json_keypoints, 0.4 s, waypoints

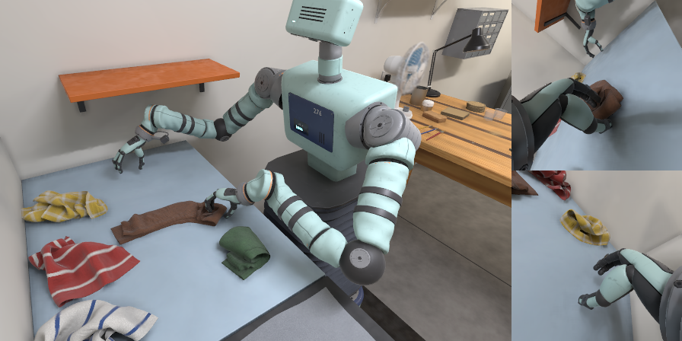R 563 -379 841, 14 0 -99, 99 0 14, 53, tips 12 7 104, 18 72 105, 3 72 105. L 403 -39 820, 19 -24 -95, -59 75 -31, 35, tips 13 -16 104, 18 -64 105, 3 -64 105. Base. Camera 727 594 1414, -49 -69 -53, -83 56 3
{"right": {"points": [546.8, -379.5, 959.9, 527.1, -379.2, 836.1, 599.2, -379.1, 846.0], "thumb": [12.3, 6.8, 104.3], "index": [17.7, 72.3, 105.4], "middle": [3.4, 72.1, 105.3]}, "left": {"points": [379.9, -9.9, 933.8, 386.4, -18.1, 811.1, 419.1, -59.5, 828.1], "thumb": [12.7, -15.8, 104.3], "index": [17.9, -63.9, 105.2], "middle": [3.4, -63.9, 105.3]}, "base": [0.0, 0.0, 0.000]}

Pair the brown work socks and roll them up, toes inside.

{"right": {"points": [547.2, -379.6, 959.7, 527.4, -379.1, 835.9, 599.7, -379.1, 845.8], "thumb": [12.3, 6.5, 104.3], "index": [17.6, 72.3, 105.4], "middle": [3.3, 71.9, 105.3]}, "left": {"points": [382.8, -12.2, 931.1, 393.9, -27.2, 811.0, 417.2, -56.5, 823.2], "thumb": [13.8, -27.5, 102.7], "index": [17.9, -55.3, 104.1], "middle": [3.4, -58.4, 104.2]}, "base": [0.1, 0.1, 0.000]}
